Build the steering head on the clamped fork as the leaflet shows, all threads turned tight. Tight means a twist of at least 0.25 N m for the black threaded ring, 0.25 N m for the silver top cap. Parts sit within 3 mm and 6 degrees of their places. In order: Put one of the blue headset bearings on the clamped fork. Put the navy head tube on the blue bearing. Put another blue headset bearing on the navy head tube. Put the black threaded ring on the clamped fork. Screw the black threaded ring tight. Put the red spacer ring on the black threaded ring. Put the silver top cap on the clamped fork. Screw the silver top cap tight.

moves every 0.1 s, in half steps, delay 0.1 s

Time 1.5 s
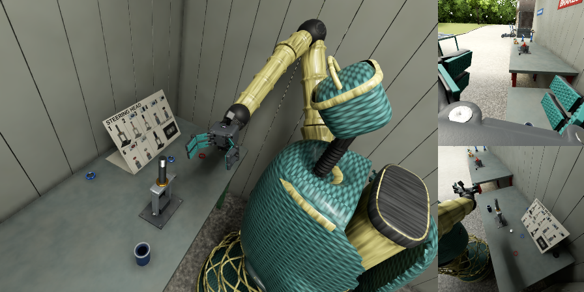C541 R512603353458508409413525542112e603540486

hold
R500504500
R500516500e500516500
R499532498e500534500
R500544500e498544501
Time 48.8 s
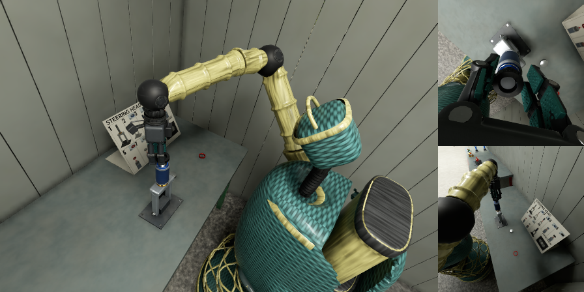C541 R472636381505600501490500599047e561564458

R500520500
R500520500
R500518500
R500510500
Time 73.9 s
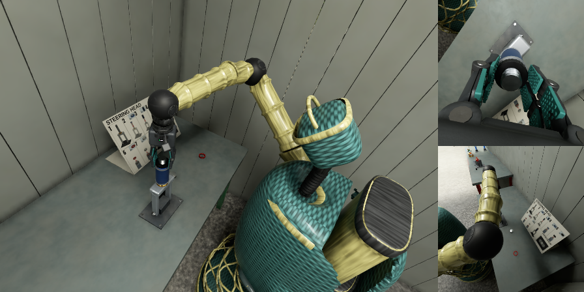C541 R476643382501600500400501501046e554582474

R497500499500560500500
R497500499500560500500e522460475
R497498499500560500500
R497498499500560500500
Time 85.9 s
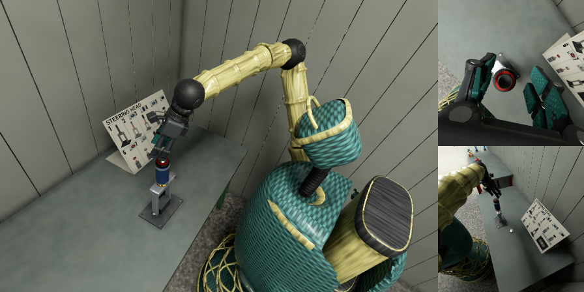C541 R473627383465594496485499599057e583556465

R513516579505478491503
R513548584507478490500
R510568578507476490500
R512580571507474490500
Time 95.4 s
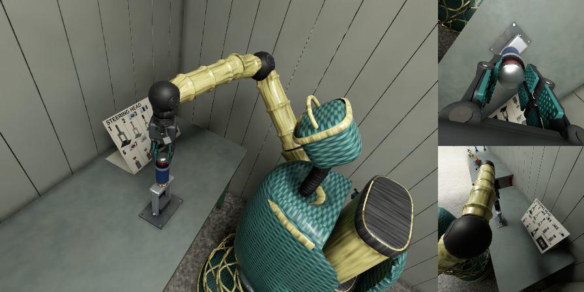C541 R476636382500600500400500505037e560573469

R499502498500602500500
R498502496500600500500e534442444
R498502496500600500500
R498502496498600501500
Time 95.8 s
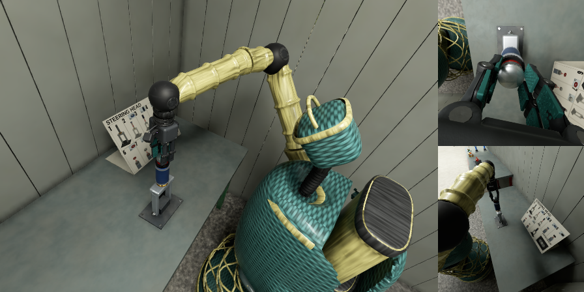C541 R476636382499600500432500573037e567560459

R498500496497600499500e534448433
R498500496497600499500
R499500494500600500500
R499500494498600501500
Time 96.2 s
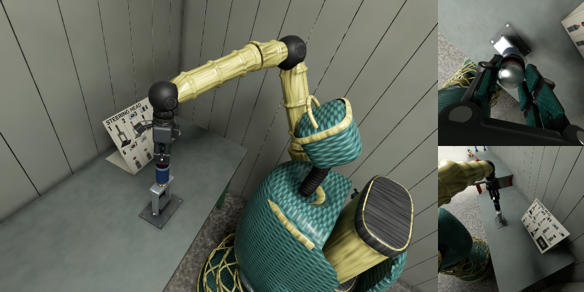C541 R476636382499600500501500600037e575549445

R499500494498600501500e530460415
R499500494497600499500
R499498494498600501500
R499498494498600501500e515482445
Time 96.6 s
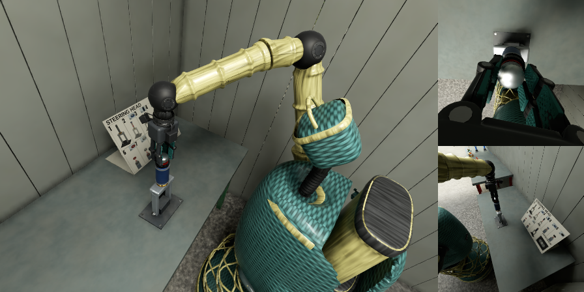C541 R476636382500600500571500571037e581540427

R499498494498600501500e504494483
R499498494498600501500e499498498
R499498494498600501500e501500502
R499498494496598502500e502502504
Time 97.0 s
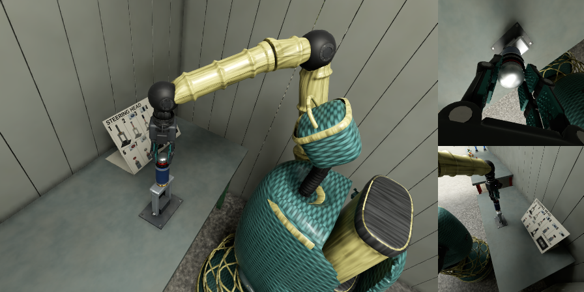C541 R476636382500600501600500502037e583538420

R499498494496592502512e501502506
R499498494498554501500e496504517
R500498496500508500500e490510537
R500500500500466500500e480522570
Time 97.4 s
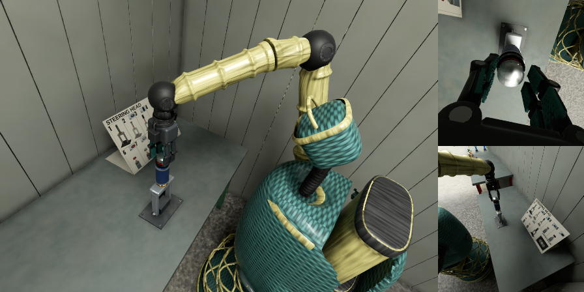C541 R476636381499600500583501444049e583538421

R499500503500436500500
R499500503500420500500
R500500500500408500500
R500500500500398500500
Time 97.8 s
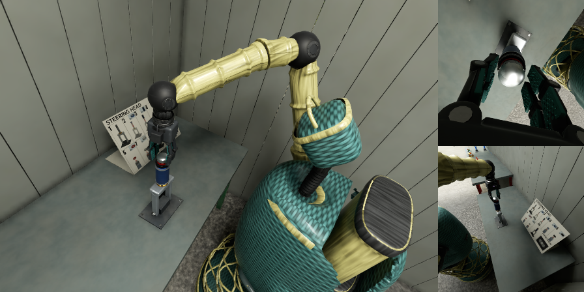C541 R475636382500600500598500482049e578544437

R499500503500396500500
R500502500503398501500
R502500499503396501500
R500500500500396500500
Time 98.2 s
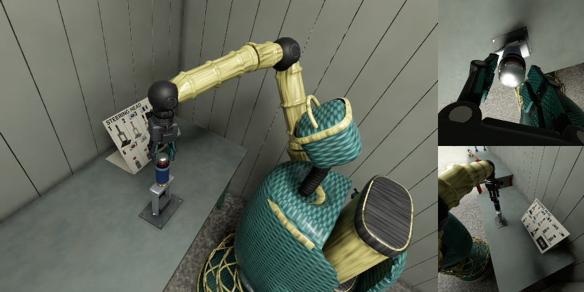C541 R475636382499600500582501557049e571555453

R499502503500396500500
R498502501502396499500
R499500498502396499500
R499500498502400499500
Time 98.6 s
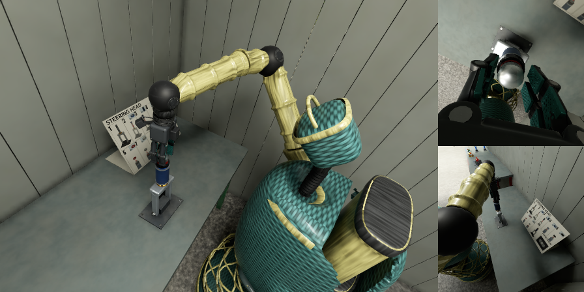C541 R476636382499600500516500599049e563567466

R501502502500406500500e475544528
R500502500500410500500
R500500500503408501500
R500500500503400501500
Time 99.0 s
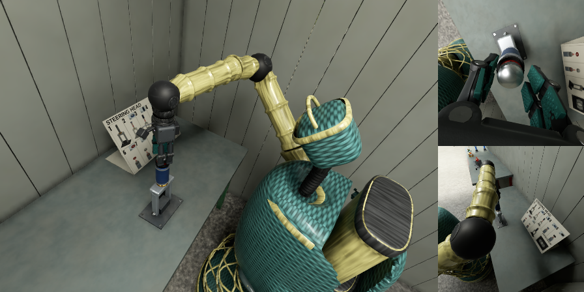C541 R476636382499600500446500584049e556578472

R500502500502396499500
R500502500502396499500
R500502500502396499500
R500500500502396499500
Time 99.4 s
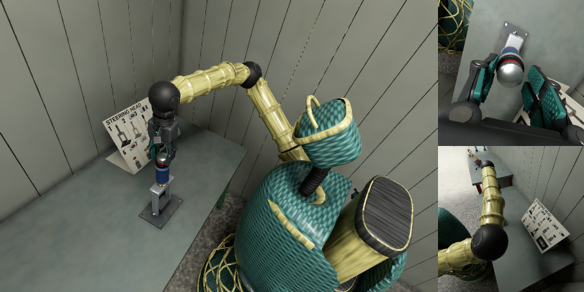C541 R475636382499600500402499522049e550590477

R500500500502396499500
R499502498502394499500
R499502498502396499500
R500500500500396500500
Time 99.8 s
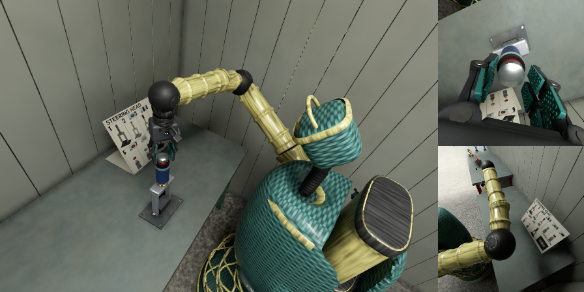C541 R476636382499600500417499445049e543601480

R500500500500396500500e471556504
R500502500503402501482
R499502498503438501500e488518499
R501500497502484499500e508482499
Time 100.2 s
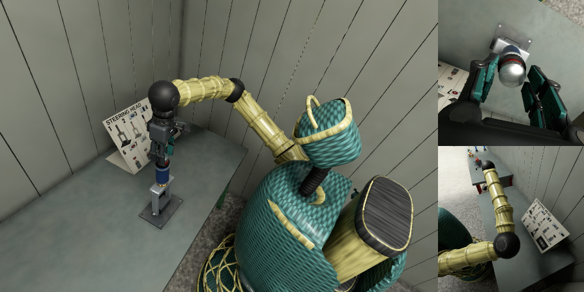C541 R475636382499600500480499402049e537612480

R503498501500528500500e528450499
R501498502500560500500
R501498502500578500500
R500498500499592498490
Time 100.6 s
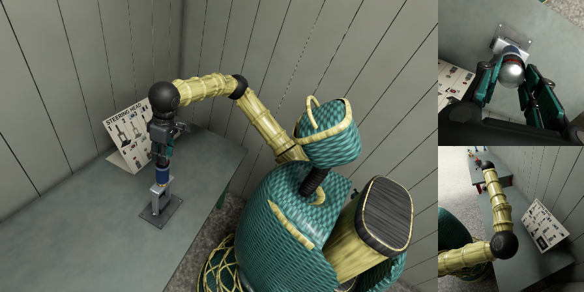C541 R476636381499600500467500405037e541605480

R500496500499602498500
R500496500498606501500
R499496498500606500500
R499496498500606500500
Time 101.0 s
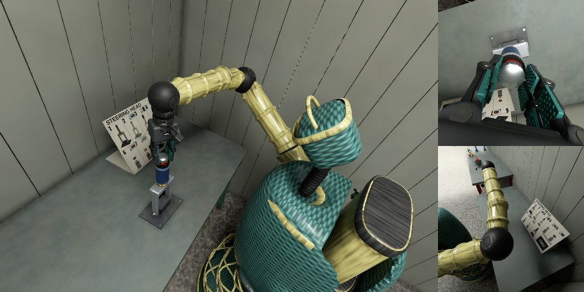C541 R476636382500600500412500452037e547594478

R499496498500604500500
R499496498498604501500
R499496498498604501500
R497496497500596500500e520462480
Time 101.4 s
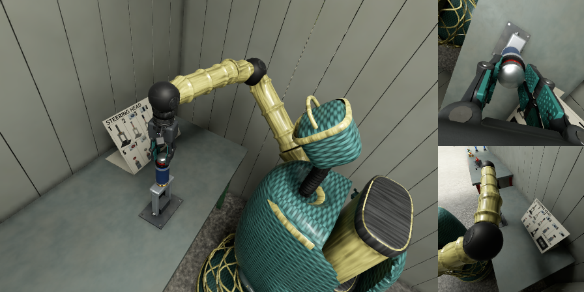C541 R476636382500600500405500531037e555582474

R497496497500592500500
R497496497498594501500
R497496497498600501500
R497496497498604501500
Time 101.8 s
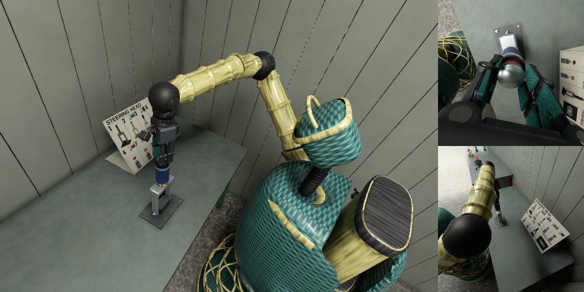C541 R476637382500600500449500586037e560572469

R497496497498606501500
R497494497498606501500
R497494497498604501500
R498494496498606501500
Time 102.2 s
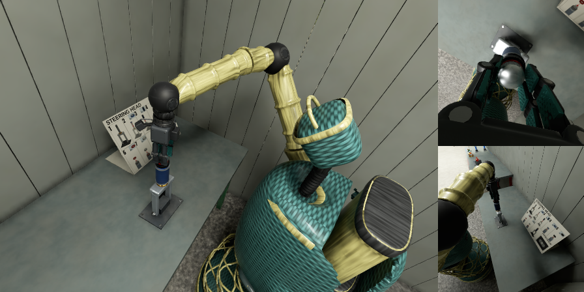C541 R476637382500600500526500596037e568560459

R498494496498604501500
R498494496498604501500
R498494496500604500500
R498496495500606500500
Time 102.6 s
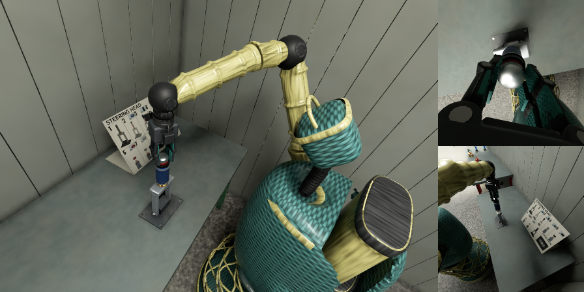C541 R476637382500600500588500548037e575548444

R499496494500606500500
R499496494500602500500
R499496494500602500500e523474422
R499496494500574500500e512488458
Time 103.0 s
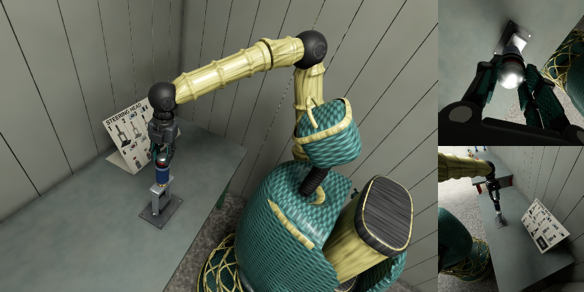C541 R476637382500600500595500470037e582540426

R499496494500532500500
hold
hold
R499500498500500500500
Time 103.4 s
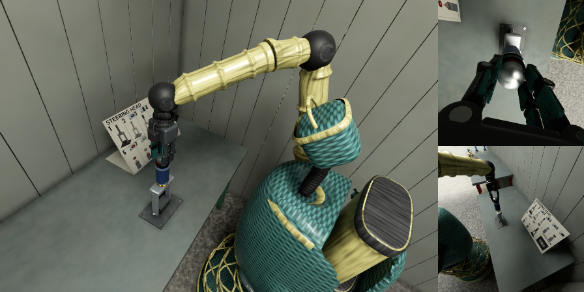C541 R476637382499600500580501440037e583538420

hold
hold
hold
R500500500500500500500
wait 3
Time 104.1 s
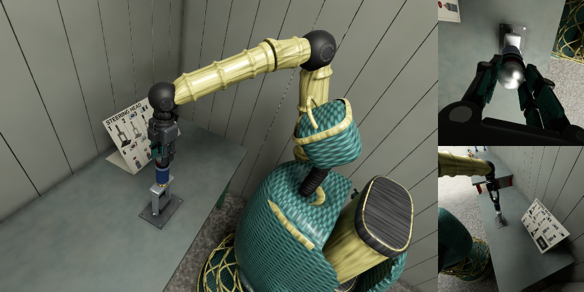C541 R476637382499600500579501439037e583538420

R501498497500494500512e496504515
R500496496500484500500e491512539
R500496496500460500500e481522567
R499498498500436500500
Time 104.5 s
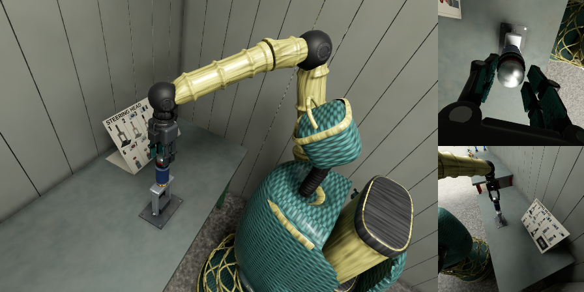C541 R476636382499600500585501447049e582539424

R499500503500420500500
R501500502500408500500
R500500500501400502500
R498500501503396501500
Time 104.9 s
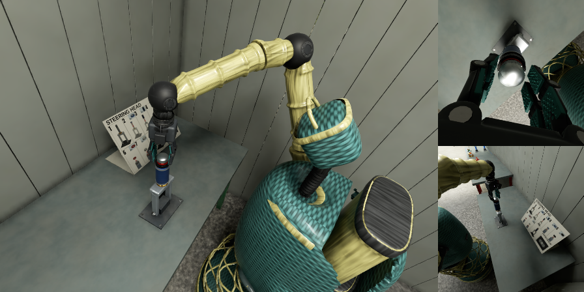C541 R476636382499600500600501509049e577546441

R500502500502396499500
R500500500502398499500
R501500502500396500500
R500500500500396500500
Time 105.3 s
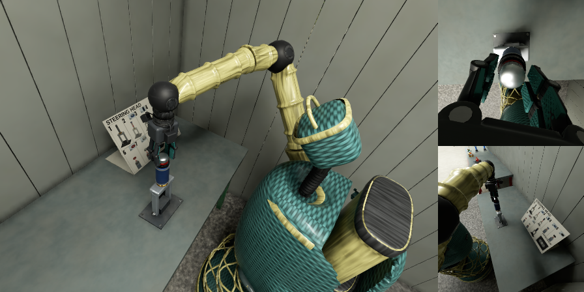C541 R475636382499600500564500577049e569558456

R500502500502396499500
R500502500502396499500
R500500500500398500500
R498500501500406500500e473546529
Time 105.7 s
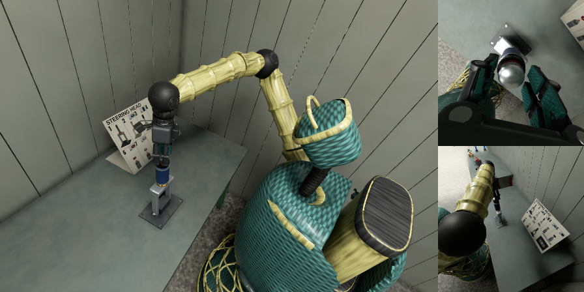C541 R476636382500600500489500599049e561570468

R500502500503410501500e479534518
R501502497503406501500
R500500500502400499500
R499502503502398499500
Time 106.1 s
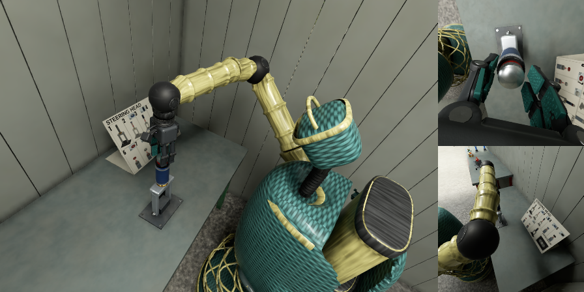C541 R476636381499600500426499567049e555580473

R500502500500396500500
R501500497500394500500
R498500501502394499500
R498502501503396501500
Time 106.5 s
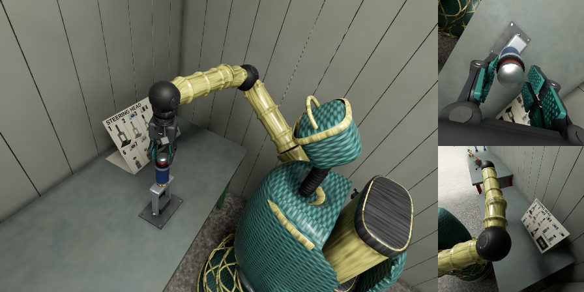C541 R476636382499600499400499494049e548592478

R501502497502396499500
R502500499502396499500e467556505
R500500500503396501500
R500502500502394499500
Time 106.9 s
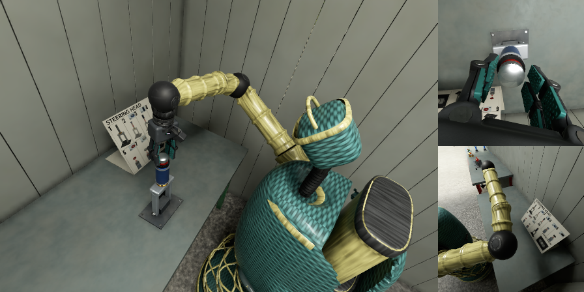C541 R476636381499600500435499424049e542604480

R500500500502400499481
R499502498500438500500
R499502498500486500500e506486499
R501502502500528500500e528448499
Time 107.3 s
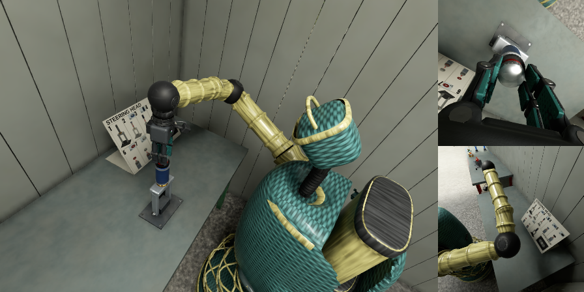C541 R475636381499600499486499401038e537613480

R501500502502560499500
R501500502502578499500
R500500500500590500490
R500500500500602500500
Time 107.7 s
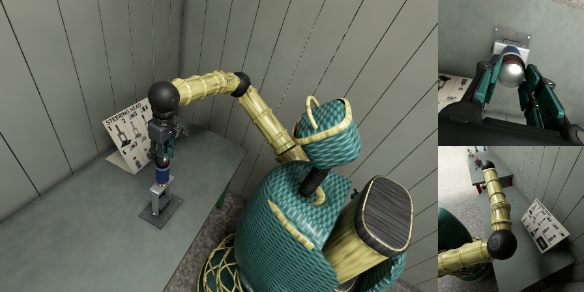C541 R476636381499600500444499417038e542603480

R500500500500606500500
R500500500498606501500
R499500498498604501500
R499500498500604500500
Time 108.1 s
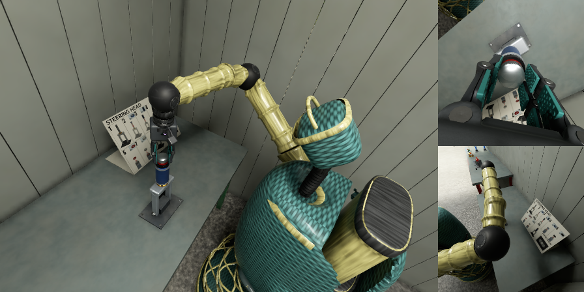C541 R476636382500600500401499483038e549591477

R499500498500606500500
R498498496498604501500
R497498497498598501500e519466483
R497498497498592501500
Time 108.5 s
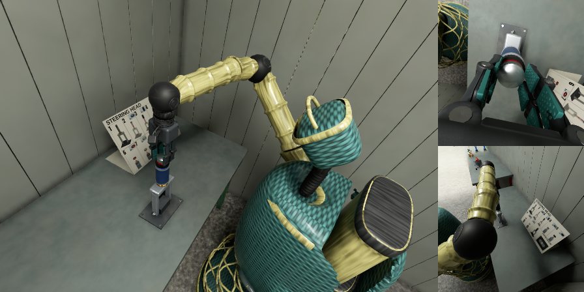C541 R476636382500600500418500558038e557578472

R497498497498594501500
R497498497498600501500
R497498497498604501500
R497498497498606501500
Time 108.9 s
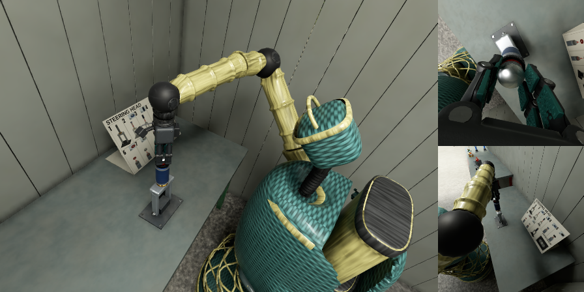C541 R476637382500600500479500598038e562569466

R497498497498604501500
R497498497498604501500
R497498497498606501500
R498498496499606503500
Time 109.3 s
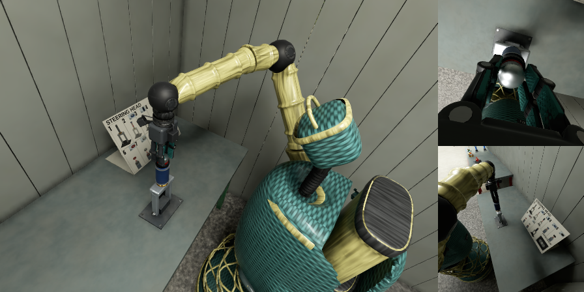C541 R476637382500600500556500583038e569557455

R498498496499604503500
R498498496498606501500
R498498496498606501500
R498498496500604500500e534456402
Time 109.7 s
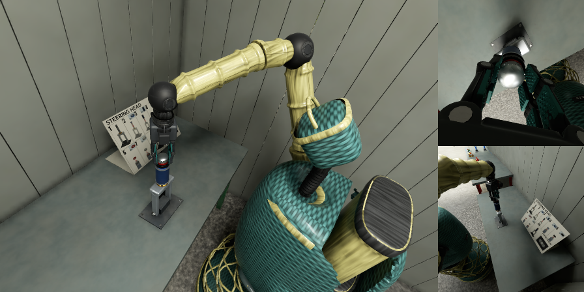C541 R476637382500600499599500517037e577546440

R499498494500602500500
R499498494500600500500e522474425
R500498496502574499500e509490466
R500498496500532500500
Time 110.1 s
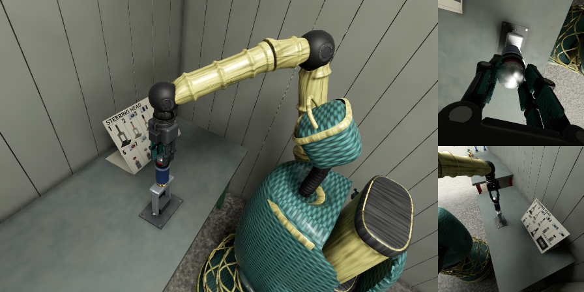C541 R476637382499600500583500445037e583538422

R500498496500506500500
hold
R499500498500500500500
hold
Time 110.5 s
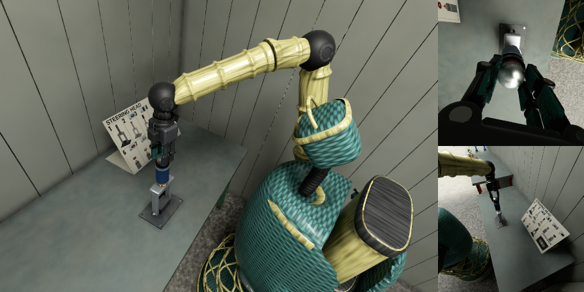C541 R476637382499600500578500438037e583538420

hold
hold
hold
R500500500500500500500
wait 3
R501498497500494500511e495504513
R500498496500486500500e490512537
